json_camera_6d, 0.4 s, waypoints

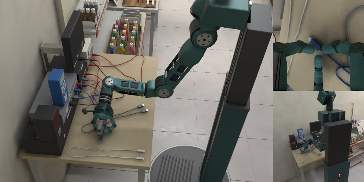R -167 208 1521, -10 96 26, 16 -24 96, 17, tips 0 -17 136, 15 8 136, -14 8 136. Base. Camera 1220, 1 -72 -69
{"arm": {"position": [-0.167, 0.208, 1.521], "rotation": [-0.982, -0.138, 0.132, 0.163, -0.237, 0.958], "gripper": 0.017, "thumb": [0.000, -0.017, 0.136], "index": [0.015, 0.008, 0.136], "middle": [-0.014, 0.008, 0.136]}, "base": [0.000, 0.000, 0.000]}

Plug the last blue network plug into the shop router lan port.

{"arm": {"position": [-0.167, 0.225, 1.534], "rotation": [-0.981, -0.140, 0.132, 0.162, -0.236, 0.958], "gripper": 0.017, "thumb": [0.000, -0.017, 0.137], "index": [0.015, 0.008, 0.136], "middle": [-0.015, 0.008, 0.136]}, "base": [0.000, 0.000, 0.000]}
